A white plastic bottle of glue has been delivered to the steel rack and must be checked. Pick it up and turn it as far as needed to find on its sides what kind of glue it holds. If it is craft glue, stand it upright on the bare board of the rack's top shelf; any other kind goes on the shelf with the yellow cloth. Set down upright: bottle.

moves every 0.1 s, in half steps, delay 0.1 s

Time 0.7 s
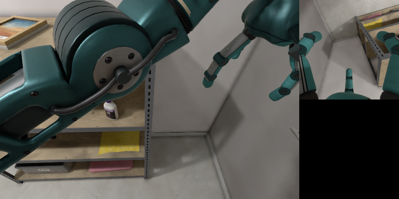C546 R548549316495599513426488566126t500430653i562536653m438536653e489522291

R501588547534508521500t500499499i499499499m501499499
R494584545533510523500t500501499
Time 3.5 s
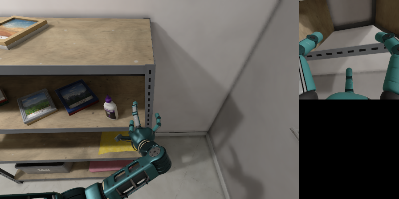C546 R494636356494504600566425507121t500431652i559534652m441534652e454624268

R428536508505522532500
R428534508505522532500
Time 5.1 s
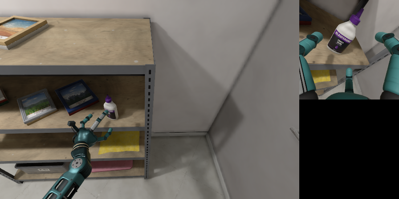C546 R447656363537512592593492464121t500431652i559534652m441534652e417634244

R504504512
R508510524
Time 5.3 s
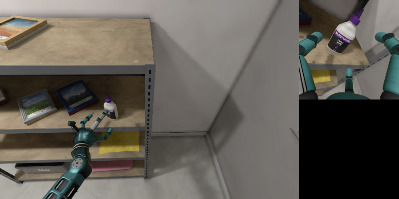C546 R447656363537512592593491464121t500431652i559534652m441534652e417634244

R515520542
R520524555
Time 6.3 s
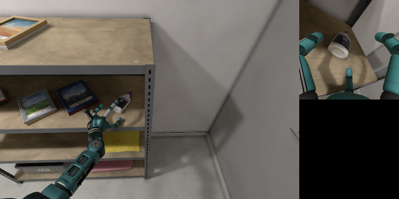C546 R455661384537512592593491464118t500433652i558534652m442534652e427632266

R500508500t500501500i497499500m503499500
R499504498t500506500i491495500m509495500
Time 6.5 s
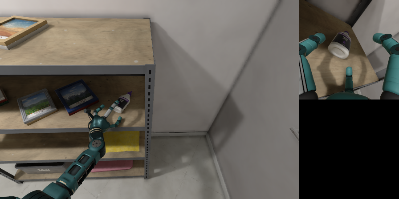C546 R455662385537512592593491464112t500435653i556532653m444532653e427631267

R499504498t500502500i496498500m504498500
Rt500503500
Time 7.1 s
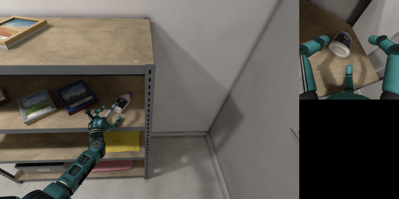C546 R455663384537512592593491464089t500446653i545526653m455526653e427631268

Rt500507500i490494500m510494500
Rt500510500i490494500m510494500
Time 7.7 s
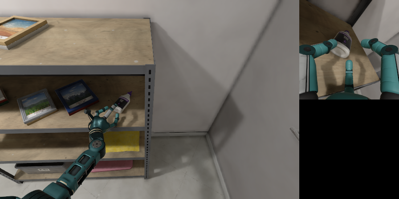C546 R455663384537512592593491464058t500462653i532519653m468519653e427631268

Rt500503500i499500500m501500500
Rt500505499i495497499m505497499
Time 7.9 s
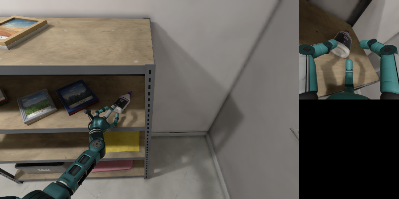C546 R455663384537512592593491464051t500464652i528516652m472516652e427631268

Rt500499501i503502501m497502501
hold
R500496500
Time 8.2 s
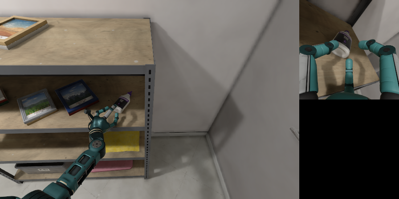C546 R455663384537512592593491464051t500465652i529517652m471517652e427631268

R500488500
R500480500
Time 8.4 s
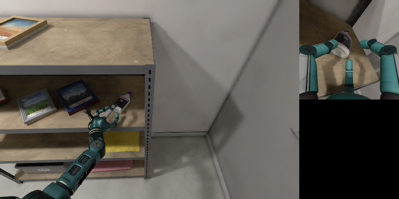C546 R455662385537512592593491464054t500464653i530518653m469518653e427631267

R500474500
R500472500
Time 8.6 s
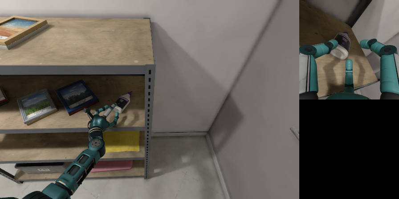C546 R455660385537512592593491464055t500464653i531518653m469518653e427632267

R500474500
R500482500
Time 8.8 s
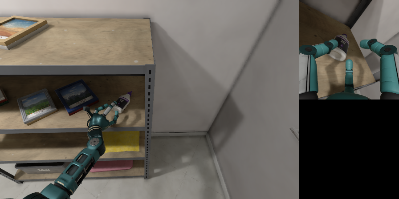C546 R455657385537512592593491464055t500464653i531518653m469518653e427632266

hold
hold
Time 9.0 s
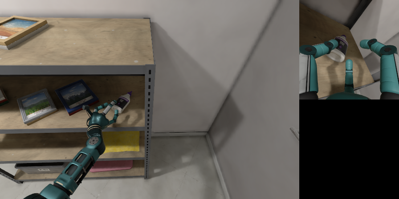C546 R455655385537512592593491464055t500464653i531518653m469518653e426632266

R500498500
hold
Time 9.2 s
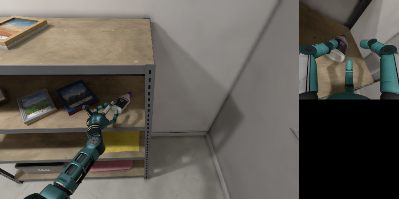C546 R455655385537512592593491464055t500464653i531518653m469518653e426632265

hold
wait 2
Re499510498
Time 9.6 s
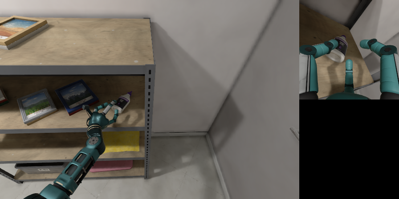C546 R455655385537512592593491464055t500464653i531518653m469518653e426632265

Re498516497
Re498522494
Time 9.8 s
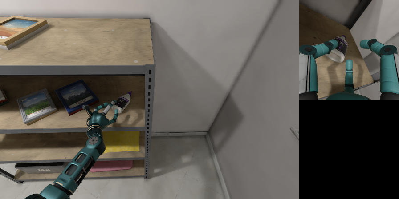C546 R455655385537512592593491464055t500464653i531518653m469518653e426632265

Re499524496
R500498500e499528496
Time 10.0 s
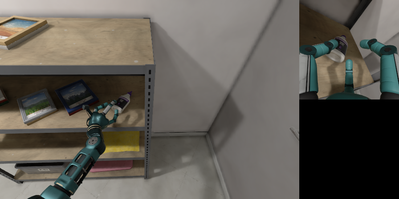C546 R455655385537512592593491464055t500464653i531518653m469518653e426635265

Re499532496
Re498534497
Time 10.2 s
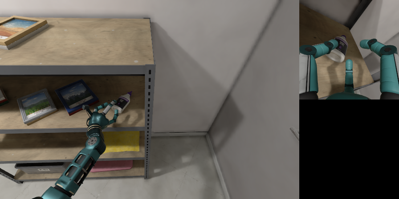C546 R455655385537512592593491464055t500464653i531518653m469518653e426637264

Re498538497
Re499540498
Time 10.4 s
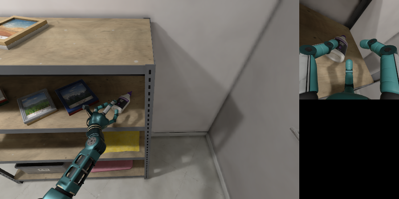C546 R456655385537512592593491464055t500464653i531518653m469518653e426641264

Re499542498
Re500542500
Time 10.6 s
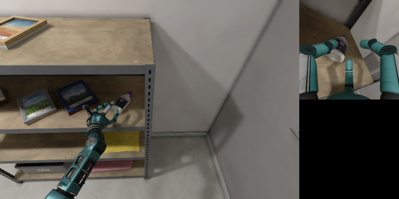C546 R455655385537512592593491464055t500464653i531518653m469518653e426645264

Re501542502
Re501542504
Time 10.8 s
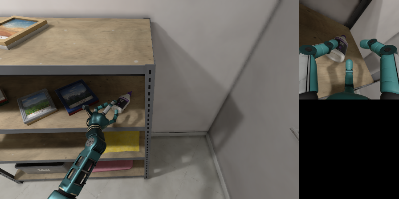C546 R455655385537512592593491464055t500464653i531518653m469518653e426649264

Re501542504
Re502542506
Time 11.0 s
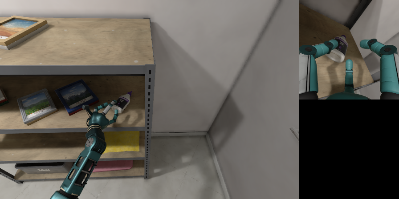C546 R455655385537512592593491464055t500464653i531518653m469518653e426654264

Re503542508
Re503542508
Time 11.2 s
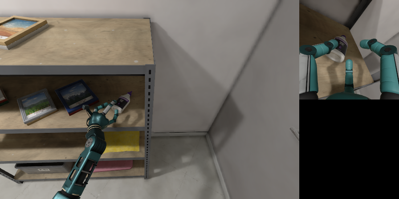C546 R455655384537512592593491464055t500464653i531518653m469518653e426658265

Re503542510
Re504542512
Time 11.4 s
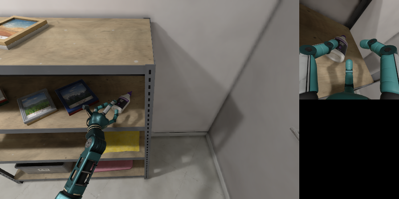C546 R455655385537512592593491464055t500464653i531518653m469518653e426663266

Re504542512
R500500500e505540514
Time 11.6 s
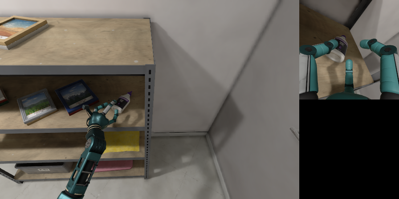C546 R455655385537512592593491464055t500464653i531518653m469518653e427667267

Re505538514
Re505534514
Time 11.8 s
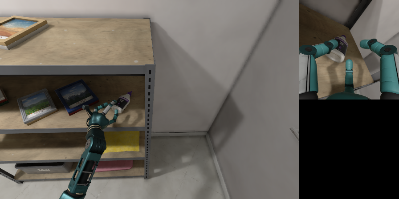C546 R455655385537512592593491464055t500464653i531518653m469518653e427671268

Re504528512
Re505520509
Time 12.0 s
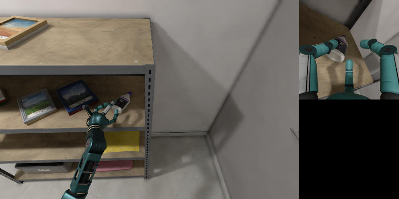C546 R455655385537512592593491464055t500464653i531518653m469518653e428675270

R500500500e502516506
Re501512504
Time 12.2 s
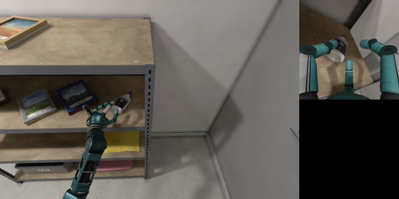C546 R455655385537512592593491464055t500464653i531518653m469518653e429677271

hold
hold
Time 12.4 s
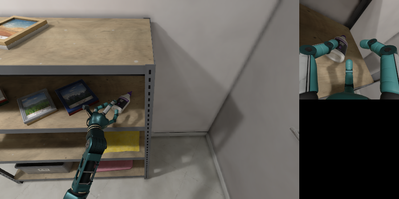C546 R455655385537512592593491464055t500464653i531518653m469518653e429678271

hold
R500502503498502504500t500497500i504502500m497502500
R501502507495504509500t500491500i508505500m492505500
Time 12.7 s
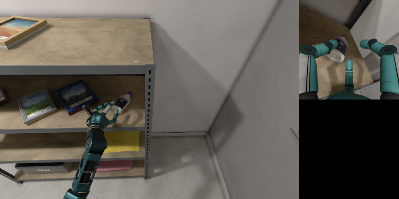C546 R455655385537512592593491464055t500464653i531518653m469518653e429678271

R499500516489508516500t500486500i512507500m487507500
R500500520486512521500t500484500i515508500m485509500
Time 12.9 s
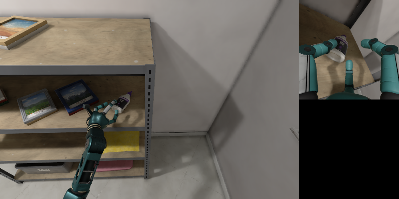C546 R456655385537515592593494463062t500460653i534520653m466520653e429678272

R501500524484514525500t500483500i516509500m484509500
R501498527482516529500t500483499i516509499m484509499
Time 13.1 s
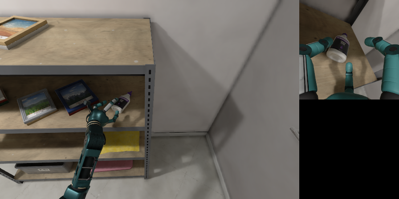C546 R456655387540522589591498460082t500449653i542525653m457525653e429677276

R501498527481516530500t500487499i512507499m488507499
R501498527482518529500
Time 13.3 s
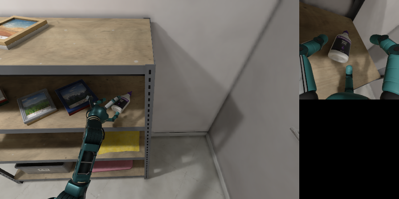C546 R456656390542531585589505455105t500438653i553530653m447530653e430675281

R500500526482518529500i503502500
R500500526482518529500
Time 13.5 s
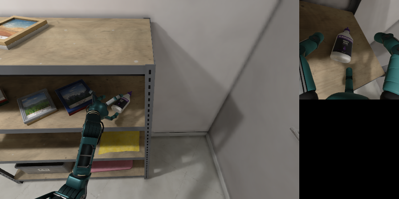C546 R456656393543541580585511449119t500432652i558534652m441534652e431673286

R498500524482518529500
R498502524482520529500
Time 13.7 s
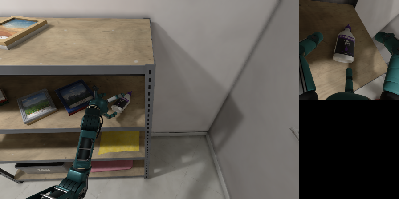C546 R456656395543551574580516442120t500431652i560534652m441534652e431670291

R497502522482520529500
R497504522482520529500
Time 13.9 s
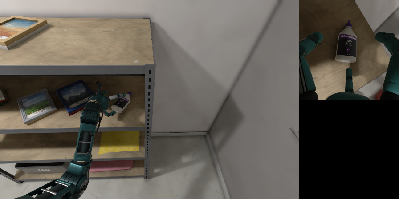C546 R456656397542560568574520436121t500431652i560534652m441534652e432666296

R499504521482522526500
R497504522482522526500
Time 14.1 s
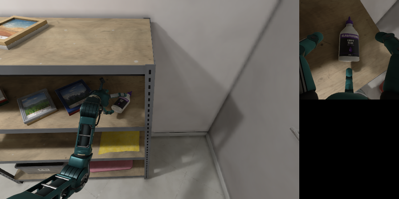C546 R456657400540568561567523429121t500431652i560534652m441534652e432662301

R497504522482522526500
R499506521484522528500
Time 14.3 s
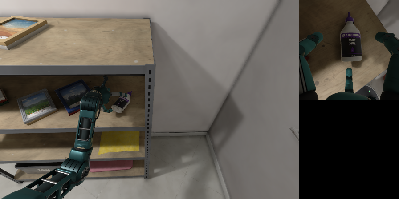C546 R455658402538576553559524423121t500431652i560534652m441534652e432658306

R500506520482522526500
R500508520484522525500
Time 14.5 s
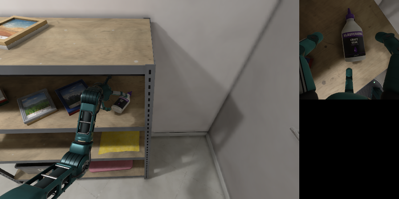C546 R455659404534582545550525417121t500431652i560534652m441534652e433654311

R503508520484524525500
R507510522484524525500
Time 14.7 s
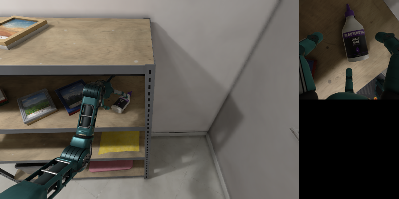C546 R455660406530588537541524412121t500431652i560534652m441534652e434649314

R513508523484524525500
R516510523484524525500
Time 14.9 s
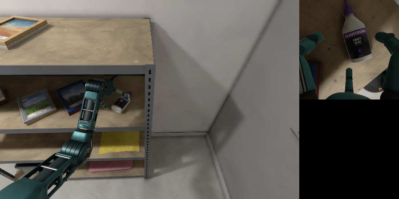C546 R455661408524592529531521407121t500431652i560534652m441534652e435644318

R519514521484526525500
R519516518486526524500
